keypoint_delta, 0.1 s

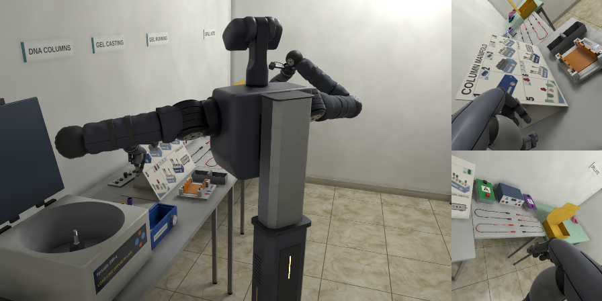R 232 358 1738, 0 100 0, -46 0 89, 96, tips 15 -12 123, 21 106 124, 4 106 125, -13 107 122, -28 104 102. L -347 585 1408, -10 99 5, -13 4 -99, 7, tips 16 -30 124, 16 -61 124, 6 -44 73, -10 -40 66, -21 -39 59. Base. Camera 750, 0 33 94, 100 0 0

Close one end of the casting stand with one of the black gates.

R500500500500500500500500500t500500500 L459506485510500490493500499t500503500i499495501m500500501r500500500l500500501 B500500500
